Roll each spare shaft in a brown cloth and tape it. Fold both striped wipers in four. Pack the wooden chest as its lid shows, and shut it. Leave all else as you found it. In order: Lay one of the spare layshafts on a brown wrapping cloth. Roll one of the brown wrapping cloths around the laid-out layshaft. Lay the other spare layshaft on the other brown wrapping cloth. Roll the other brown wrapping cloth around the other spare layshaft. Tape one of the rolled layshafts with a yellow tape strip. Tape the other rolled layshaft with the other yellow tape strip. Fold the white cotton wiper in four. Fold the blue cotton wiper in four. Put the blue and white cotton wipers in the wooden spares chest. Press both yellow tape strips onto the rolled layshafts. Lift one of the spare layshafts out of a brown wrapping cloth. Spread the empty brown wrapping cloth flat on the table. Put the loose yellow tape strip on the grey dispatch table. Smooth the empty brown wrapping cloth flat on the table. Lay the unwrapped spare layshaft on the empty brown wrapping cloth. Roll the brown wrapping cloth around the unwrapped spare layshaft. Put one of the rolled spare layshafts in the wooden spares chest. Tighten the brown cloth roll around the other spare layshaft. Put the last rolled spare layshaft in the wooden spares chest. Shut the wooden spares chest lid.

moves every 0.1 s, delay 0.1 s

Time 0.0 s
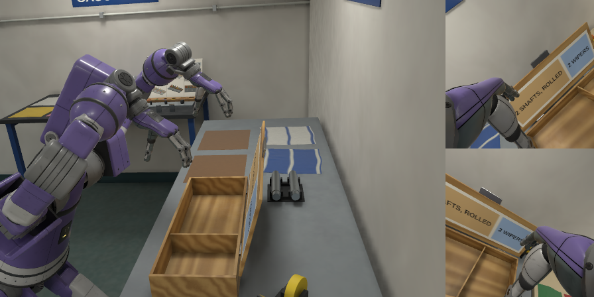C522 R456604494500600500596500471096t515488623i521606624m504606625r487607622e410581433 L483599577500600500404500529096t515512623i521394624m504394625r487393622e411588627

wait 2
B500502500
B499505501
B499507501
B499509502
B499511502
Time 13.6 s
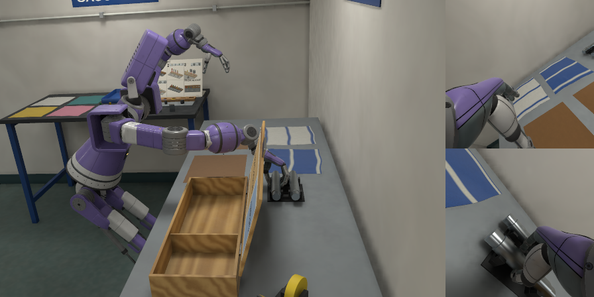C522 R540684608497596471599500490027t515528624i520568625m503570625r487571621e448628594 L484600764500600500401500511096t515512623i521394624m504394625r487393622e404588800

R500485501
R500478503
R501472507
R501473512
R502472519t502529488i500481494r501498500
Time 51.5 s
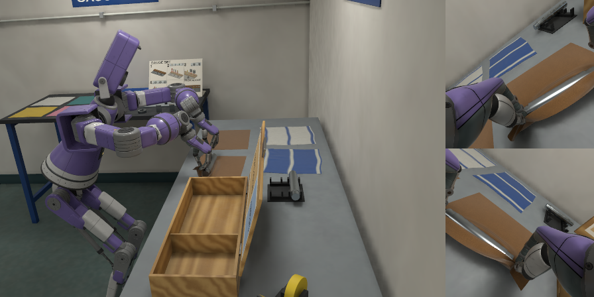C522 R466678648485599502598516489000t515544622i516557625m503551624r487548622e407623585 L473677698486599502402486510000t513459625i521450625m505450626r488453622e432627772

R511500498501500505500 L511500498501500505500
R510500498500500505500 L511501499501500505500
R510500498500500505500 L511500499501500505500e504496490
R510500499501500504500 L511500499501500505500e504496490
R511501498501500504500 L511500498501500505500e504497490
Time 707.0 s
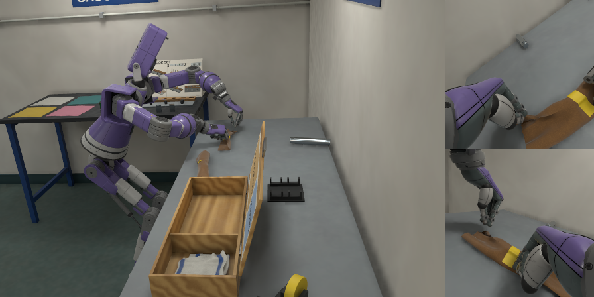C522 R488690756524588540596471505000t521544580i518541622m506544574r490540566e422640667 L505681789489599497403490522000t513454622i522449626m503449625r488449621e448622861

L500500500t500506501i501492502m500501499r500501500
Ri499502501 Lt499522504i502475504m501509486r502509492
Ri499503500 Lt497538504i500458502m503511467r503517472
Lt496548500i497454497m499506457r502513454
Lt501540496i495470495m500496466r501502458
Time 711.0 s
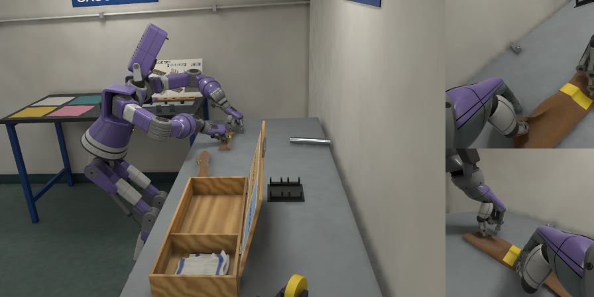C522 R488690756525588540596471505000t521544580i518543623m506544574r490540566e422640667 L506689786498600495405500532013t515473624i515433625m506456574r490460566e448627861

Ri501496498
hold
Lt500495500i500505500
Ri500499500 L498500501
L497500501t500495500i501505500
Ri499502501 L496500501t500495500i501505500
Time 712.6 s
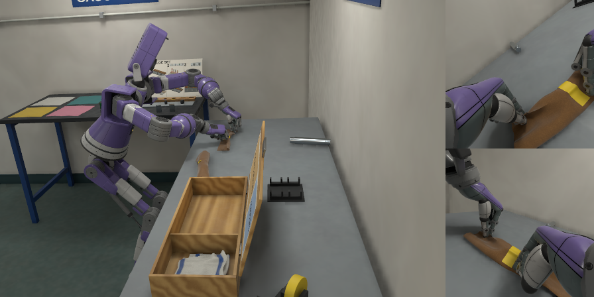C522 R488690756524588540596471505000t521544580i518541622m506544574r490540566e422640667 L504689787498600495405500532000t515460626i517446626m506456575r490460566e447627863

Ri499503501 L501497500t503468486i505530485m500500497r500500497
Ri498503500 L501495499t504462482i507535481m500500497
Ri498503500 L501494499m500500497r500500497
Ri499500500 L501494498m500500497r500500497
L502493499i507534481m500500497
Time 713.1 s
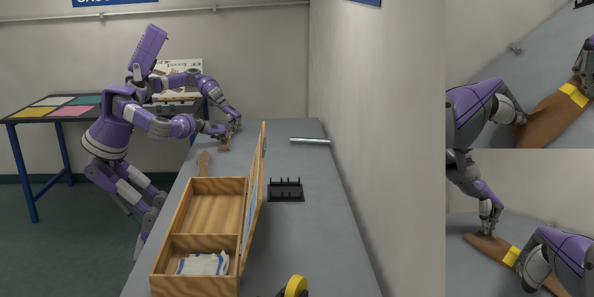C522 R488690756524588540596471505000t521544580i518543622m506544574r490540566e422640667 L504687786498600495405500531000t515460626i516447626m506456570r490459562e447626863

Ri500498500 L502494499m500500497r500500497
Ri500498499 Lm500500497
Lm500500497r500499497
Lm500500497
Lm500500497r500499498
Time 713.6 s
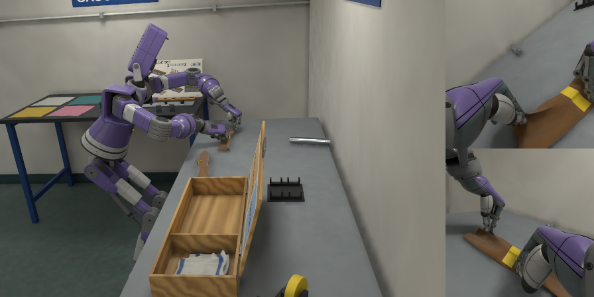C522 R488690756524588540596471505000t521544580i518541621m506544574r490540566e422640667 L505685786498600495405500532000t515460626i516447626m506456566r490459558e447625863

Lr500499498
L500499499m500499498
L500497499r499499499
L500495499
Ri500499500 L500493499
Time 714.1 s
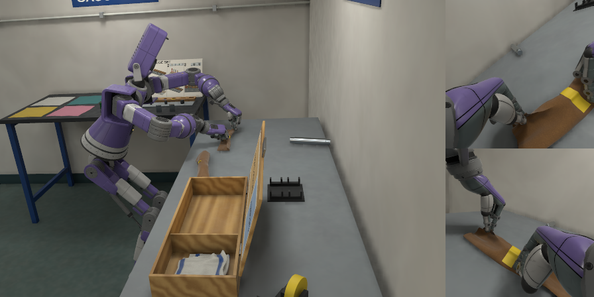C522 R488690756524588540596471505000t521544580i518541621m506544574r490540566e422640667 L505684786498600495405500532000t515460626i516447626m506455563r490457556e447625862

L500492498
L501490496
L500489495502500498500
L499489495503501496500
Ri499500500 L498490494504502495500e502489495
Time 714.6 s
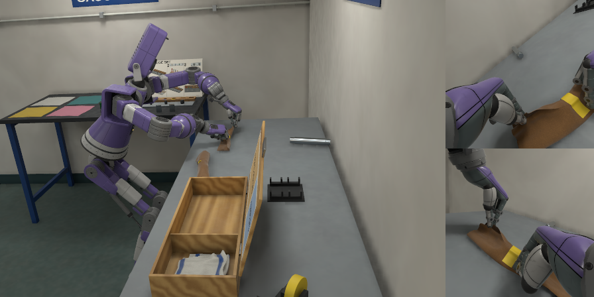C522 R488690756524588540596471505000t521544580i518541622m506544574r490540566e422640667 L505680784500600497405501532000t515460626i516447626m506455563r489457556e448623862

L498491494505501495500e503491493
Ri499501500 L497492494505501495500e503493493
Ri499501500 L497493493505501495500
Ri499502501 L497495495504501496500
L497498495503501497500
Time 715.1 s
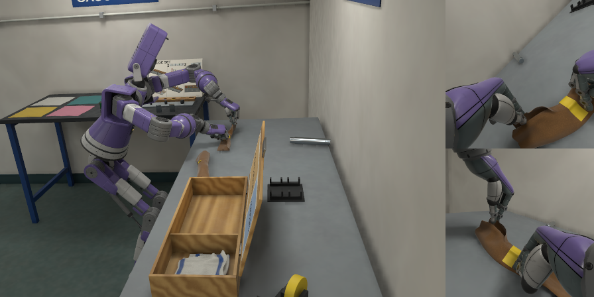C522 R488690756524588540596471505000t521544580i518542622m506544574r490540566e422640667 L504675781508599505406506534000t515460626i516447626m506455563r489457556e449619858

L498500497502501499500
Ri498503500
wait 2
Ri499502500
hold
Ri498503500
Ri498503501
Ri498504501
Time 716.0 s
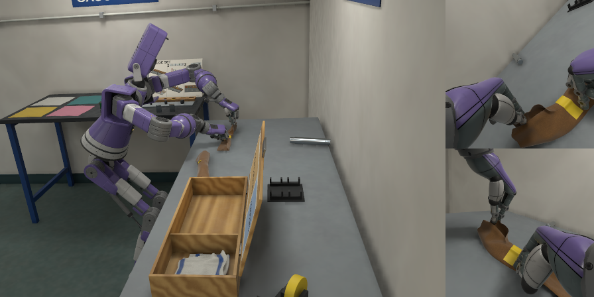C522 R488690756524588540596471505000t521544580i518545623m506544574r490540566e422640667 L503675781510599508407507535000t515460626i516447626m506455563r489457556e450618857

Ri498504501
Ri498505501
hold
hold
Ri497506501
hold
Ri497506501
Ri497507501
hold
hold
Ri497506501
hold
hold
Ri497506501
hold
hold
Ri498505501
Ri498504501
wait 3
Ri498502500 L502501501499500501500
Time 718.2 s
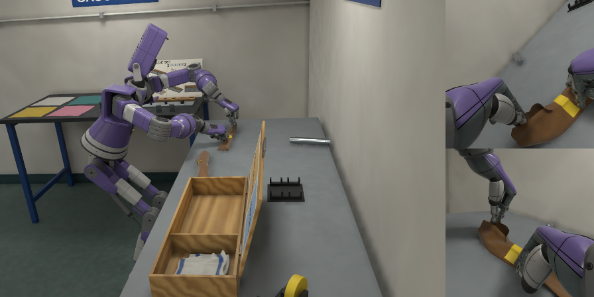C522 R488690756524588540596471505000t521544580i517550625m506544574r490540566e422640667 L503675781510599508407507535000t515460626i516447626m506455563r489457556e450618857

L504502502498501504500
Ri498501500 L506504503497501507500
Ri498503501 L507506503497501509500
L508508504496502512500
Ri498502500 L508509504495502513500
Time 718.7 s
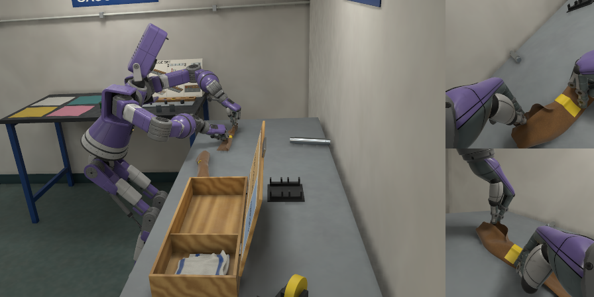C522 R488690756525588540596471505000t521544580i517549625m506544574r490540566e422640667 L505677782501600504407500536000t515460626i516447626m506455563r489457556e450620857

Ri499500500 L509509504495502514500
L508510502496503514500
Ri499499500 L508509501497503514500
Ri499499500 L507509501498503513500
Ri499499499 L506508500498503512500
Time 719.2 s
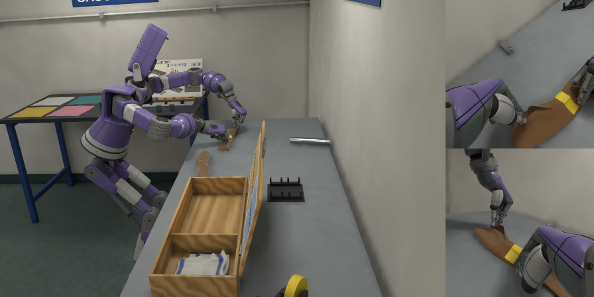C522 R488690756525588540596471505000t521544580i517550625m506544574r490540566e422640667 L508682783475597496411479541000t515460626i516447626m506455563r489457556e452624854

Ri499498499 L505508500498503511500
L503505500498502509500
Ri499502501 L502504501499502506500
L501502500500501503500
L501501500500500501500
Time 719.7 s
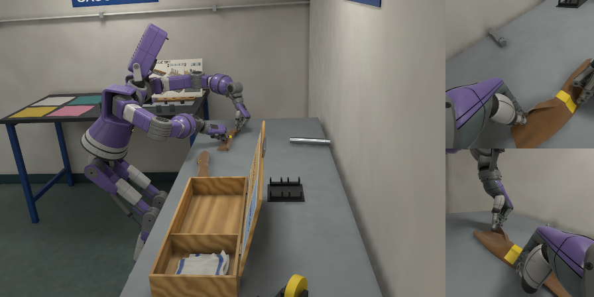C522 R488690756525588540596471505000t521544580i517547624m506544574r490540566e422640667 L509684783460592494417467546000t515460626i516447626m506455563r489457556e454628849

hold
Ri499500500
hold
R500500500
R500497500
R499493501
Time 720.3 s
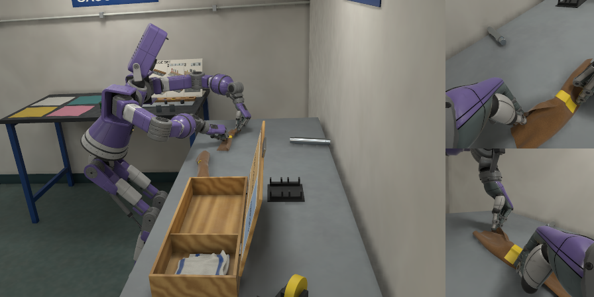C522 R488690756524588540596471505000t521544580i517548625m506544574r490540566e422640667 L510685783459591494418467546000t515460626i516447626m506455563r489457556e454628849

R499489501
R499486501500499501500i500499500
R500483502
R501483504500498504500
R503484505499497507500e509476505
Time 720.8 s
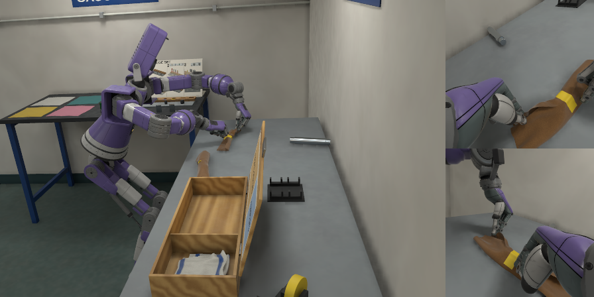C522 R488684756523589540596472506000t521544580i517548624m506544574r490540566e422637667 L510685783460591494418467546000t515460626i516447626m506455563r489457556e454628849

R505486506498497509500 Le500496500
R506488507499497508500
R506491507499497506500
R505495505499498505500
R503498504
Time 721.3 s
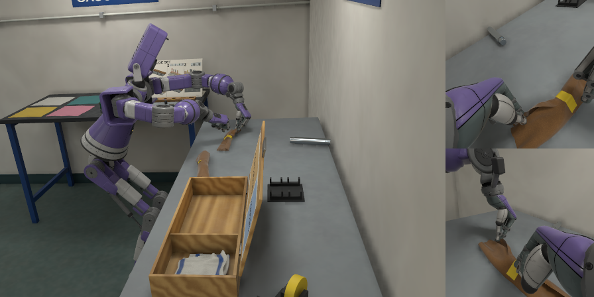C522 R489678759510592539598484511000t521544580i517548624m506544574r490540566e427626670 L510685783460591494418467546000t515460626i516447626m506455563r489457556e454627849

hold
hold
hold
Ri500501500
Rt500500510i499510503
Rt498491530i497530505
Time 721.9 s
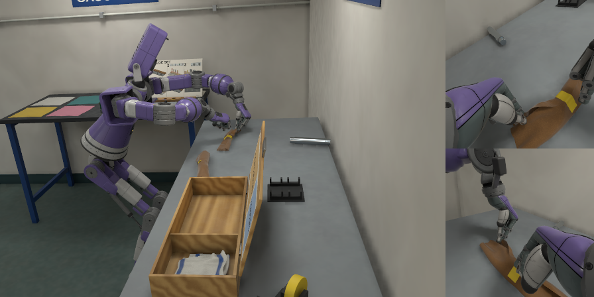C522 R490677760508592538598487512000t521545582i517550625m506544574r490540566e428625672 L510685783460591494418467546000t515460626i516447626m506455563r489457556e454627849

Rt496467543i498541503
Rt495449533i499545497
Rt496455515i500532495
Rt498472500
Rt499488498
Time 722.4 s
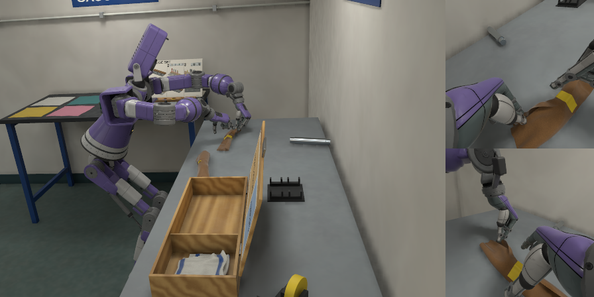C522 R490677760508592538598487512063t515495625i515602625m506544574r490540566e428625672 L510685783460591494418467546000t515460626i516447626m506455563r489457556e454627849

hold
Rt500506501i500496501
R501500501t500513501i500491501
R502500502501501501500t500516501i500488501
R503501503t500512500i500493499
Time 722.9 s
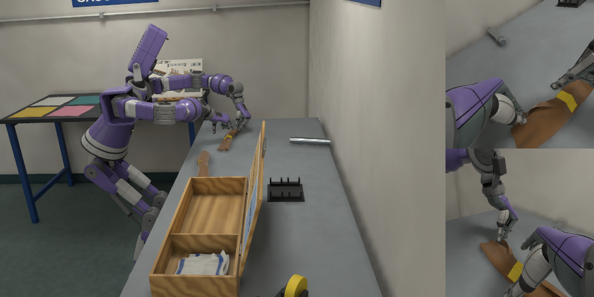C522 R490677761507592539599487511053t515501624i515593627m506544574r490540566e429625672 L510685783460591494418467546000t515460626i516447626m506455563r489457556e454627849

R504502505501502501500t500512500
R505502506500502502500t500513500i500495499
R505502507500502502500t500513500i500489500
R506501507501502501500t500510500i500488500
R505502507501503501500t500509500i500489500
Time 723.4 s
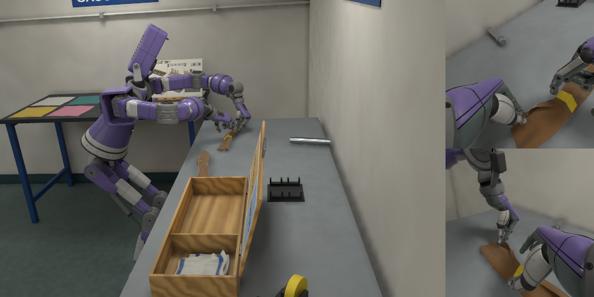C522 R492678764506592539599490508029t515518624i515580626m506544574r490540566e432626675 L510685783460591494418467546000t515460626i516447626m506455563r489457556e454627849

R506502506501503502500t500507500i500488500
R506502506501503502500t500502499i500495499
R506501507501503501500t501513497i502484497m500500497r500501498
R505501507501502501500t500501500i500497500m499500500r500501500
R505501506501502501500t501508499i501491499m500500499r500500499
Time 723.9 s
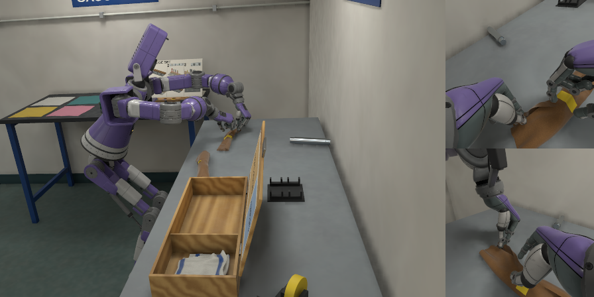C522 R495679767506591541600492503011t515529623i516565624m506543573r490541565e434627679 L510685783460591494418467546000t515460626i516447626m506455563r489457556e454627849

R504502505501502501500t500495501i499504501m500500502r500499501
R503501504500502501500t500496501
R502501502r500500501
hold
hold
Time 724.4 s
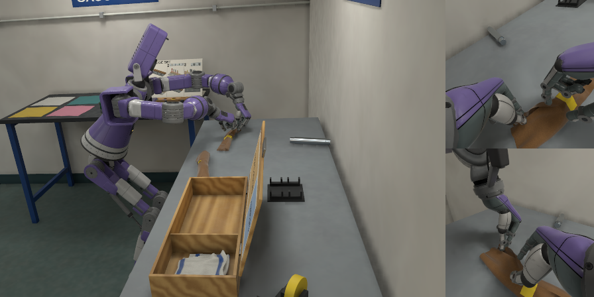C522 R497680769505591541600494501016t515525624i515568625m506543574r490540566e436627682 L510685783460591494418467546000t515460626i516447626m506455563r489457556e454627849

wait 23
R500500501500501499500
R500500501500503497500
R499501501499504494500
R499501500498505492500
R500501501498506491500
